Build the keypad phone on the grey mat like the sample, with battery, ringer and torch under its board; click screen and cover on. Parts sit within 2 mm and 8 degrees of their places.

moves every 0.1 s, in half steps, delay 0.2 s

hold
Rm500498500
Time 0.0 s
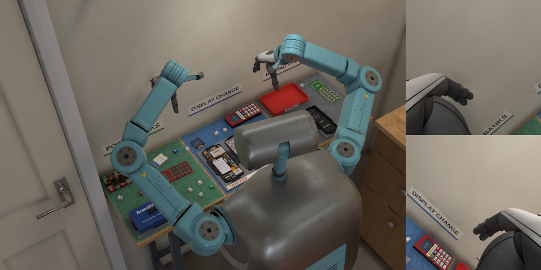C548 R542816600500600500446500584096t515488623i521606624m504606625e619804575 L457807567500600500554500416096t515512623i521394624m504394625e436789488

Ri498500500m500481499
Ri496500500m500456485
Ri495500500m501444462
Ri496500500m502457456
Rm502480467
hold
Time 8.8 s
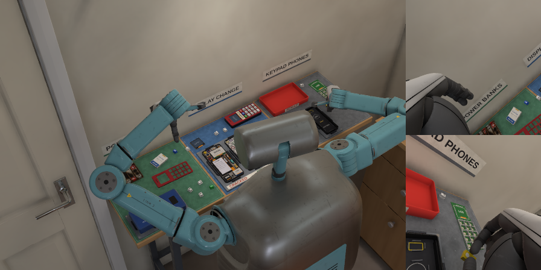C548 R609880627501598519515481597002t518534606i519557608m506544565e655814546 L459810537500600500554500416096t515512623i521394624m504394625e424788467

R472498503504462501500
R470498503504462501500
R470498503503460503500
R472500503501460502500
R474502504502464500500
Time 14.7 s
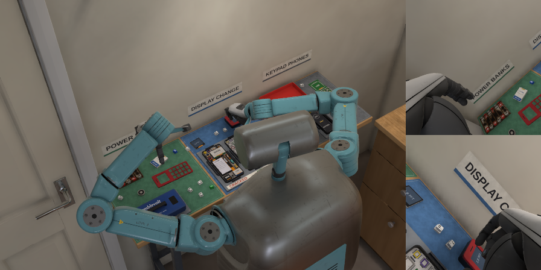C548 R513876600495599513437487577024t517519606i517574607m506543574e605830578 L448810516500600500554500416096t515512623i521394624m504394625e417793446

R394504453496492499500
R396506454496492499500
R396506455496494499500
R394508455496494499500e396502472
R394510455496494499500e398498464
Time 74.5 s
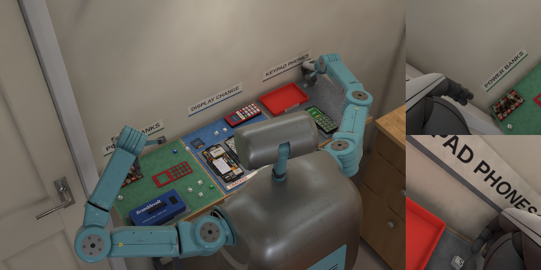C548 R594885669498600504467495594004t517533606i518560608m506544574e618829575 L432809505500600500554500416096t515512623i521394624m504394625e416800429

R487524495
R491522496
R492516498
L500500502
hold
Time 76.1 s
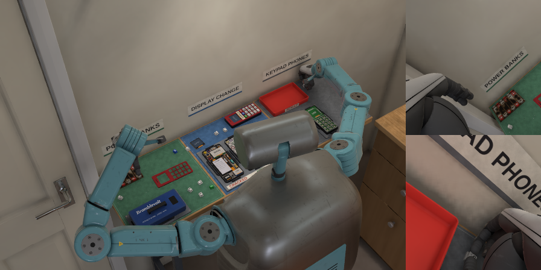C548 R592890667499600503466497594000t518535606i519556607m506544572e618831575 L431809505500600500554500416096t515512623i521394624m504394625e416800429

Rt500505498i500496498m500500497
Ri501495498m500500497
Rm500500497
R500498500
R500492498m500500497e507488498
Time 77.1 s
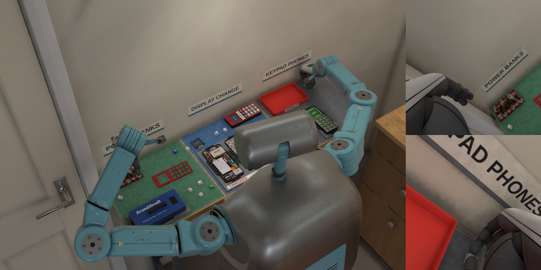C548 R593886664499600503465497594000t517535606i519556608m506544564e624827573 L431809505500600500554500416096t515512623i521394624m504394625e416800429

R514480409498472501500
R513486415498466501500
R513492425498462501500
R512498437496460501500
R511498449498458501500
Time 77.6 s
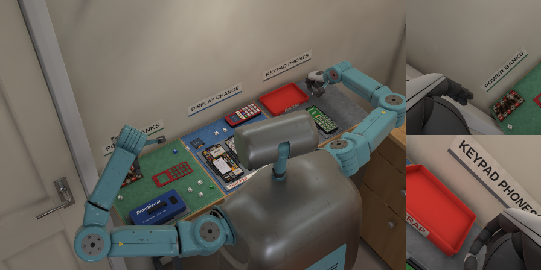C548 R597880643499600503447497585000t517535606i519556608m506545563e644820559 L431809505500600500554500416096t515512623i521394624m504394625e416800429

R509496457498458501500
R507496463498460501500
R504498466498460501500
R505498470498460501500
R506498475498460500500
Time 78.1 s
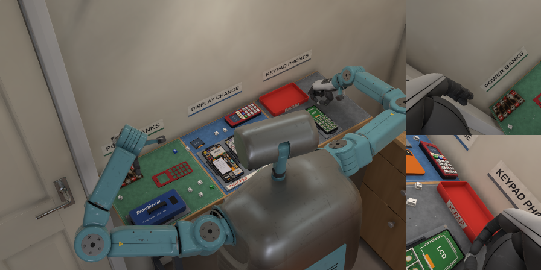C548 R600879629498600500420498560000t517535606i519556608m506545563e650817553 L431809505500600500554500416096t515512623i521394624m504394625e416800429

R504500476500460500500
R504500476500460500500
R503498478498460500500
R502498482498460500500
R502500484500460502500
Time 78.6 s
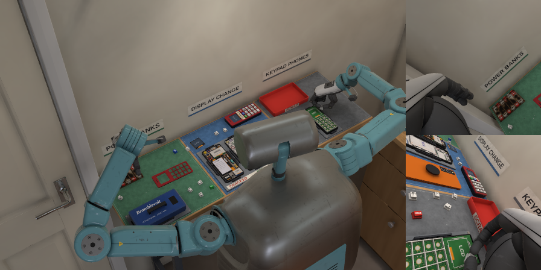C548 R601878622498600498404498527000t517535606i519556608m506545563e650817554 L431809505500600500554500416096t515512623i521394624m504394625e416800429

R504500484500460502500
R504498484498460500500
R501498486498460500500
R501500488500460500500
R501500488500460500500e478502521
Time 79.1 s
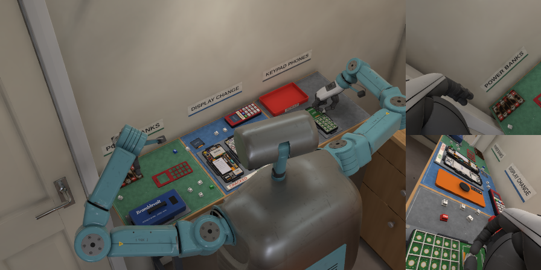C548 R602878617498600497400497490000t517535606i519556608m506545563e646820558 L432809505500600500554500416096t515512623i521394624m504394625e416800429

R503498488500462500500
R502498490500462500500
R500500490498460500500
R500500492498460500500
R502500492500460500500
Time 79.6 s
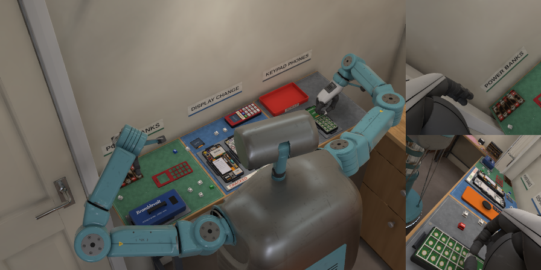C548 R603878614498600496410497456000t517535606i519556608m506545563e640822563 L431809505500600500554500416096t515512623i521394624m504394625e416800429

R502498492500460500500
R500498492500460500500
R501500494500462498500
R501500494500462500500
R501500494500460500500
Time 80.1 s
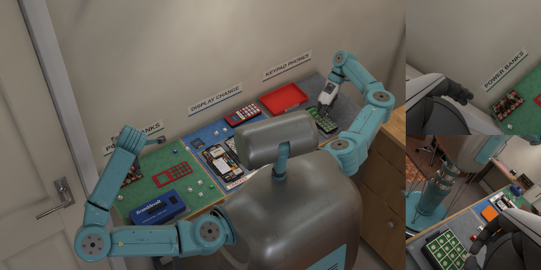C548 R603877612500600496433496426000t517535606i519556608m506545563e633823568 L431809505500600500554500416096t515512623i521394624m504394625e416800429

R501500496500460500500
R499500496500460500500
R499500496500460500500e485488511
R499500496500460500500e487478511
R501500496500462500500e490476508
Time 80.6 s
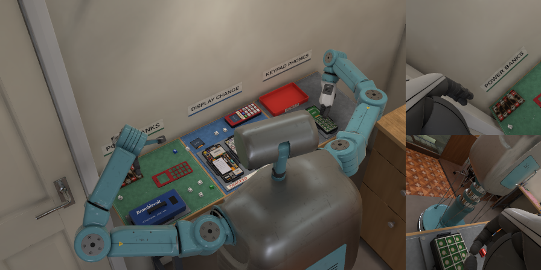C548 R604877611501600496463497407000t517535606i519556608m506545563e628824571 L431809505500600500554500416096t515512623i521394624m504394625e416800429

R501500496500462500500e490478508
R500500498500460500500
R500500498500460500500e490484506
R499500498500460500500
R500500498500460500500e492484506
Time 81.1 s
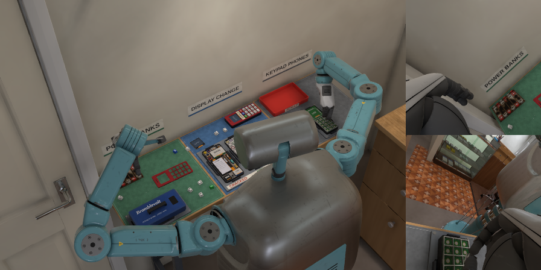C548 R604877610502600497499497400000t517535606i519556608m506545563e625819573 L431809505500600500554500416096t515512623i521394624m504394625e416800429

R500502498500462500500
R500502500500464502500
R500506500500466502500
R500508500500472500500
R500512498500480500500
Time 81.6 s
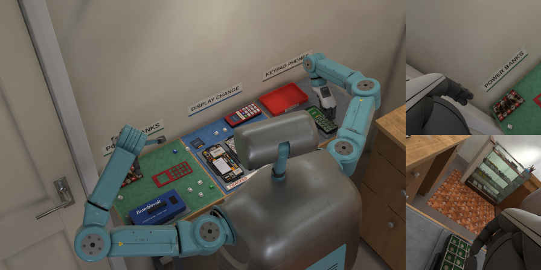C548 R604878609502600497534497406000t517535606i519556608m506545563e624816574 L431809505500600500554500416096t515512623i521394624m504394625e416800429

R500512498500488500500
R500510500
hold
R500502500
hold
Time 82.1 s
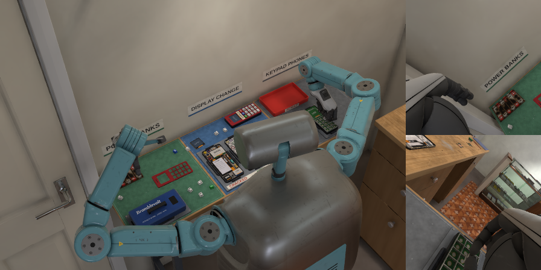C548 R604880609503600498549497413000t517535606i519556608m506545563e624817574 L431809505500600500554500416096t515512623i521394624m504394625e416800429

hold
R500502498500500498500
R501504496501502496500
R501508494502504492500
R503512495502504490500
R503514495502504490500
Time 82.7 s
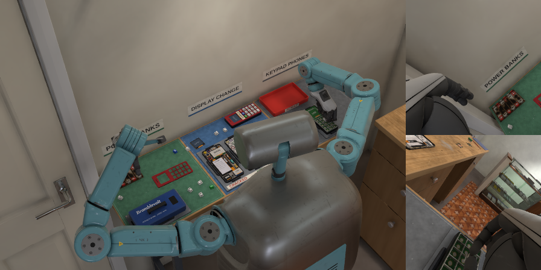C548 R604881609504600498549496413000t517535606i519556608m506545563e624817574 L431809505500600500554500416096t515512623i521394624m504394625e416800429

R501512496
R500510498501502496500t502505498
R500508500
R500506500
R500504500
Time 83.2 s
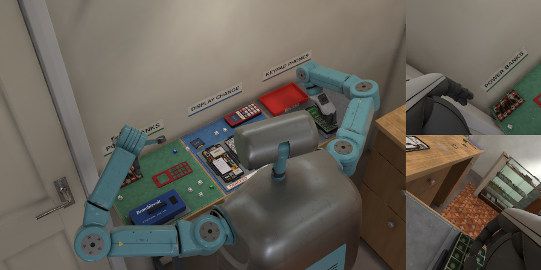C548 R605884608510599500546495411000t518535606i519556608m506545563e623818574 L431809505500600500554500416096t515512623i521394624m504394625e416800429

hold
hold
hold
hold
hold
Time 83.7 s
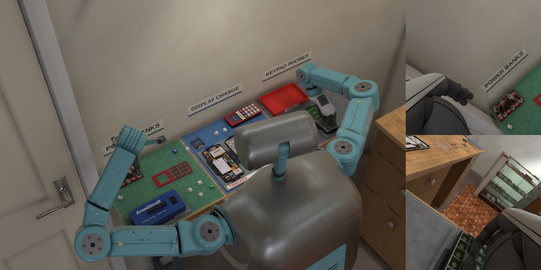C548 R605885608511599500545495411000t519535606i519556608m506545563e623818574 L431809505500600500554500416096t515512623i521394624m504394625e416800429

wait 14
Rt500503499i500498499
Rt499500500i500499500
Rt500499500i500501500
Rt500498500i500502500
Rt501497500i500503500
Rt500498500i499505500m500499505
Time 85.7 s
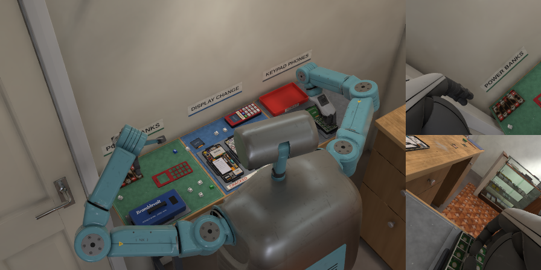C548 R605885608511599500545495411001t518535607i519556608m506545562e623818574 L431809505500600500554500416096t515512623i521394624m504394625e416800429

Rm500498507
Rt499500500m500499509
R500498500e500490498
R500494500m500500502
R495486497m500500502
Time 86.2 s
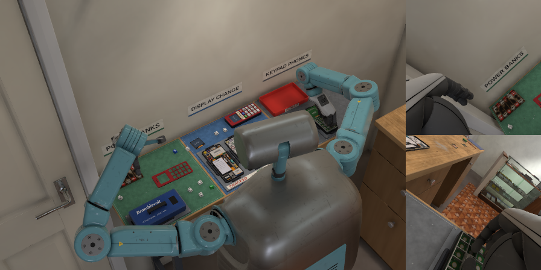C548 R605885608511599500545495411004t518533606i518561608m506543570e623818574 L431809505500600500554500416096t515512623i521394624m504394625e416800429

R484480492500504500500m500500502
R467476485500510502500t500499500
R446476476500518502500m500501502
R424482465498524501500
R408486456498528501500
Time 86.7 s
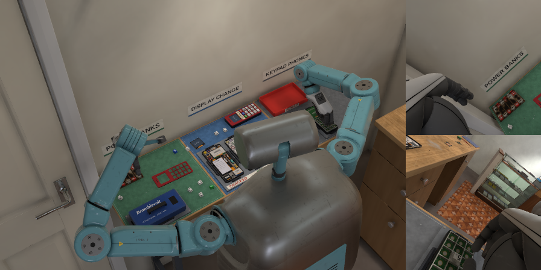C548 R600880605510599499541495409005t518532606i518562608m506543573e623816574 L431809505500600500554500416096t515512623i521394624m504394625e416800429

R399490452498530501500e475494510
R397490452500532502500
R397490452500534502500
R397492450498534501500
R395496449497532503500
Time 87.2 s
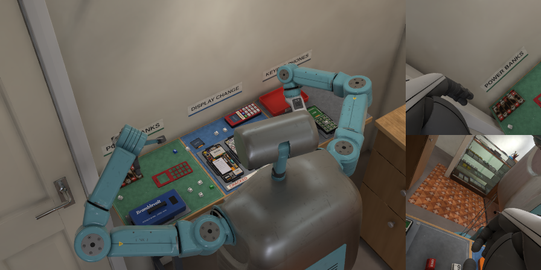C548 R575877593509600496516495401006t518532606i518562608m506544574e617815577 L431809505500600500554500416096t515512623i521394624m504394625e416800429

R395496449499532504500e468502511
R395496449499534504500e467496510
R395498451500534502500e463498509
R395500451501532502500e461502509
R395502451501532504500e454504509
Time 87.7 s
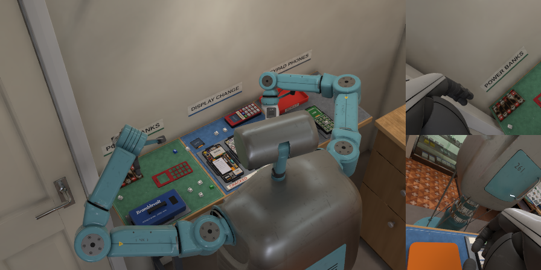C548 R548875579506600493486494401006t518532606i518562608m506544574e609816579 L431809505500600500554500416096t515512623i521394624m504394625e416800429

R395502451499532504500e455504507
R395504449499534504500e451504506
R395508449501534504500e450504504
R395508451503532505500e444502502
R395510451501532504500e440500500
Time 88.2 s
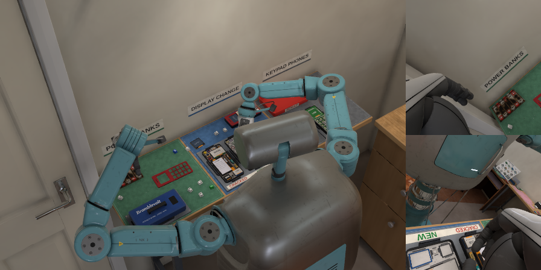C548 R521876565503600492458494409006t518532606i518562608m506544574e596817581 L431809505500600500554500416096t515512623i521394624m504394625e416800429

R395512451501532502500e431500497
R397514452501532502500e430498493
R401516453503532503500e426496490
R412518457503528505500e433494487
R428522466501522504500
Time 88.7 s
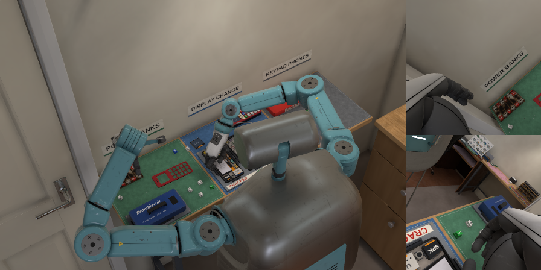C548 R494879551500600493434494425006t518532606i518562608m506544574e579817580 L431809505500600500554500416096t515512623i521394624m504394625e416800429

R450520479501516502500
R472518489501510502500
R487512495
hold
hold
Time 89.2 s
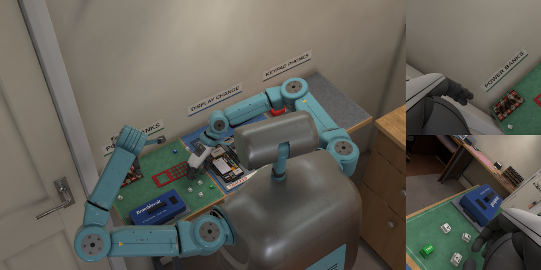C548 R480883544497600494423494436006t518532606i518562608m506544574e566816577 L431809505500600500554500416096t515512623i521394624m504394625e416800429

hold
R500504498
R501508496502500500500
R502514492504502501500
R502518492504502501500
R502520492
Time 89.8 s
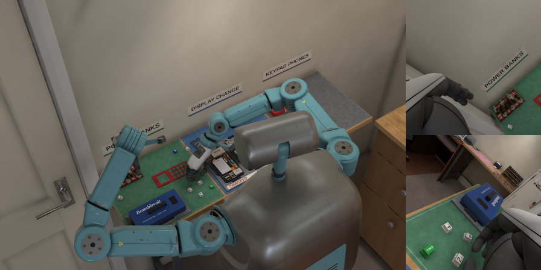C548 R480885543496600495423494436006t518532606i518562608m506544574e565817577 L431809505500600500554500416096t515512623i521394624m504394625e416800429

R501518496502500500500
R500514498
R500508500
R500504500
hold
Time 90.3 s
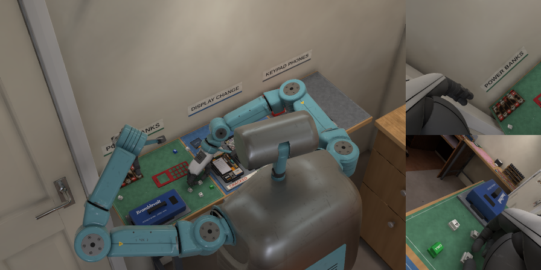C548 R480889542496600497423495436006t518532606i518562608m506544574e564818577 L431809505500600500554500416096t515512623i521394624m504394625e416800429

Rt500503500i500497500
Rt500505500i501495500
Ri501494500
Ri501494500
Rt500499499i500498498
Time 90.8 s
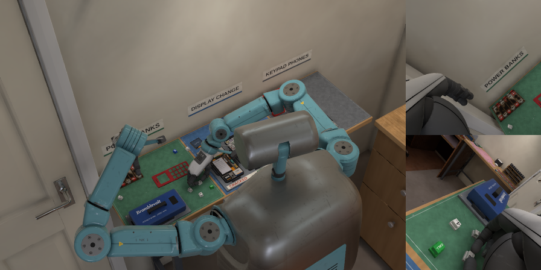C548 R480890542496600497423495437002t518535607i518559608m506544574e564818577 L431809505500600500554500416096t515512623i521394624m504394625e416800429

Rt500501498i500496497m500500498
Rt501504497i501495496m500500497
Ri501496497
Rt501506498i501495498m500500497
Rm500500497
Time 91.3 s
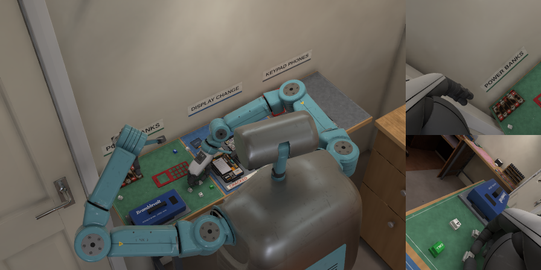C548 R480890542496600497423495437002t518534606i518557608m506544572e564818577 L431809505500600500554500416096t515512623i521394624m504394625e416800429

Rt500506497m500500497
Rm500500497
R500496500
R501490502m500500497
R505482505500504500500e506478501
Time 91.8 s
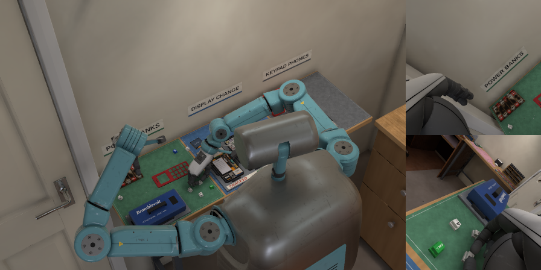C548 R480889542496600497423495437002t518534607i519557608m506544568e564818577 L431809505500600500554500416096t515512623i521394624m504394625e416800429

R508474510500508500500m500500497
R516470520500516498500
R523472531499524498500
R531476543500532500500m500501498
R537480548500536500500
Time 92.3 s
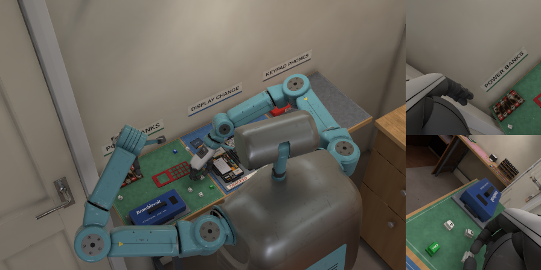C548 R483884545496600497418495443002t518534606i519557609m506544564e567813577 L431809505500600500554500416096t515512623i521394624m504394625e416800429

R539484549500540498500e541438500
R539490551499540498500e540446498
R539494551499540498500e543470500
R539496551500540498500e554496505
R539498551500540498500e554504505
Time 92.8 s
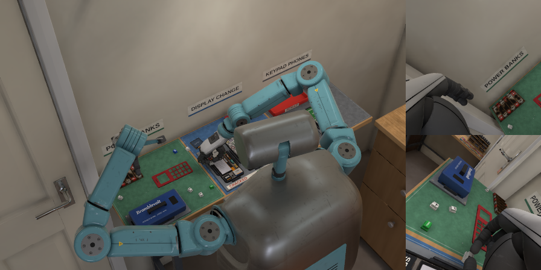C548 R492879558496600498403496475002t518534606i519557609m506545563e578799579 L431809505500600500554500416096t515512623i521394624m504394625e416799429

R539496551500540500500
R539498551500540500500
R538496553500542498500
R539496551500542498500
R539496551500540498500
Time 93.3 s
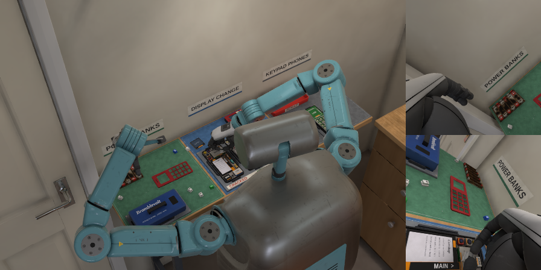C548 R502879572496600500401496511002t518534606i519557609m506545563e592800580 L431809505500600500554500416096t515512623i521394624m504394625e416800429

R539498549500540498500
R539498551500540500500e534506496
R539496551500540500500e530500495
R541496549500540498500
R542496548500540498500
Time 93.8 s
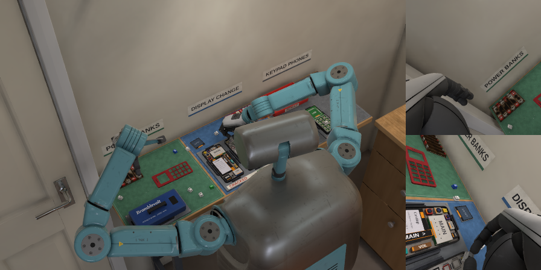C548 R513878586497600501412497547002t518534606i519557609m506545563e603803580 L431809505500600500554500416096t515512623i521394624m504394625e416800429

R542498546500540500500
R543498544500538500500
R543496542500538498500
R546496538500540498500e514496495
R547496534500540498500
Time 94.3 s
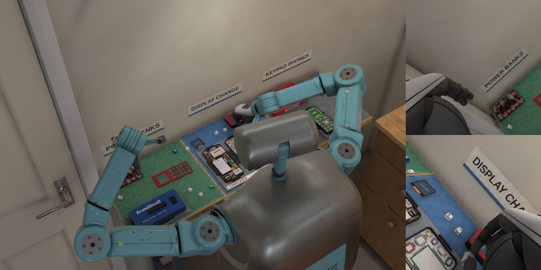C548 R524877599498600501434498575002t518534606i519557609m506545563e610805578 L431809505500600500554500416096t515512623i521394624m504394625e416800429

R550498533500540498500
R550498531500540500500
R553498528500540500500
R554498524500540498500
R554498522500540498500e512496495
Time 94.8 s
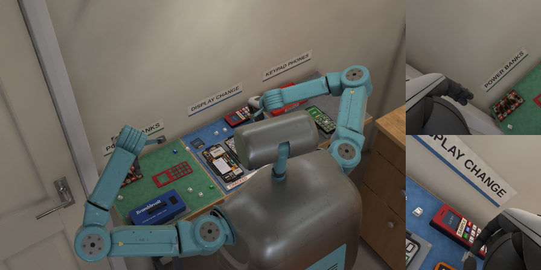C548 R536876608499600501465498594002t518534606i519557609m506545563e614805577 L431809505500600500554500416096t515512623i521394624m504394625e416800429

R555500520500540498500
R558500516500540498500
R561500513500540498500
R561500511500540498500
R562500507500540498500
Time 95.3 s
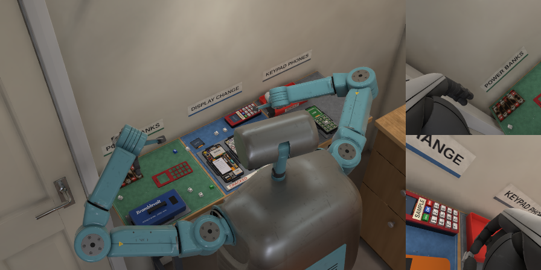C548 R551876613501600502502498600002t518534606i519557609m506545563e619805575 L431809505500600500554500416096t515512623i521394624m504394625e416800429

R565502506500540500500
R565502504500538500500e521498489
R568502500500540498500e521500489
R568500498500540498500e526506486
R569502495500540498500e529510484
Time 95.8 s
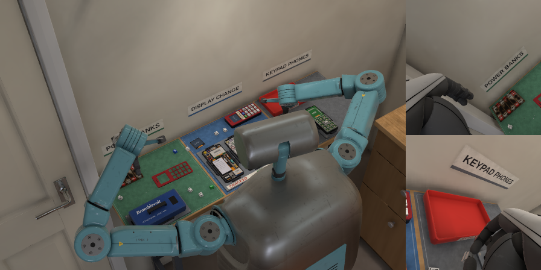C548 R568876616501600501537498593002t518534606i519557609m506545563e625807573 L432809505500600500554500416096t515512623i521394624m504394625e416800429

R572502493500540498500e524506485
R573504489500540498500
R573504489500538498500
R571504489500538498500
R567508488500536498500
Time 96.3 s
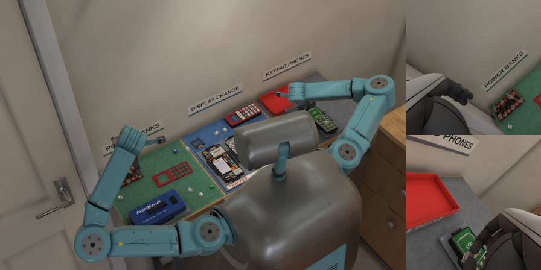C548 R587877614503600501568497573002t518534606i519557609m506545563e633808569 L431809505500600500554500416096t515512623i521394624m504394625e416800429

R554512491500528498500
R539514493500520500500
R522512495500512500500
R511510499
R502506500
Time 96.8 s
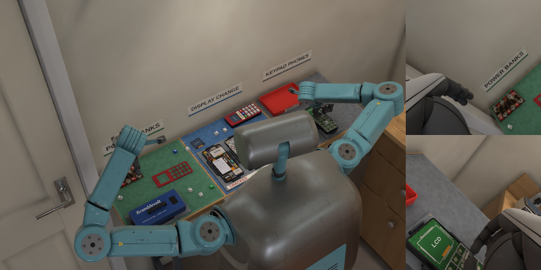C548 R602879612503600501585497553002t518534606i519557609m506545563e639812564 L431809505500600500554500416096t515512623i521394624m504394625e416800429

hold
hold
R500500500
R500500500500502500500
R500502498
R503506497502502500500
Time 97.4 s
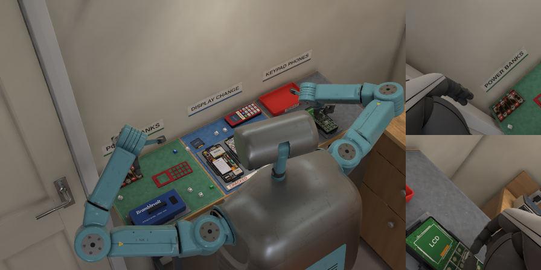C548 R602880612504600500585497552002t518534606i519557609m506545563e640812564 L431809505500600500554500416096t515512623i521394624m504394625e416800429

R503510495504502499500
R506512493506502500500
R503514495506502501500
R503514497504502501500
R502512499
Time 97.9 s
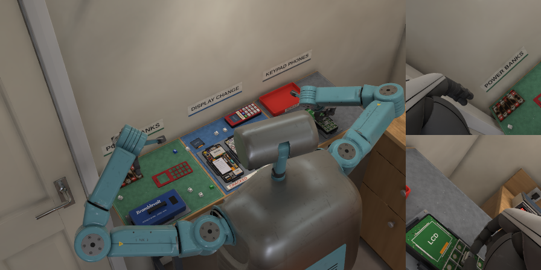C548 R603882611504600504586495550002t518534606i519557609m506545563e640813563 L431809505500600500554500416096t515512623i521394624m504394625e416800429

R500508498
R500506500
R500504500
hold
hold
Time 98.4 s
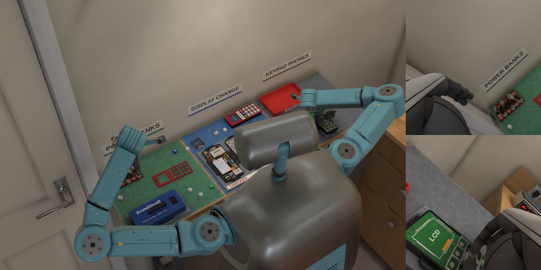C548 R604885611503600505587495550002t518534606i519557608m506545563e640814563 L431809505500600500554500416096t515512623i521394624m504394625e416800429

hold
hold
hold
Rt502505497
hold
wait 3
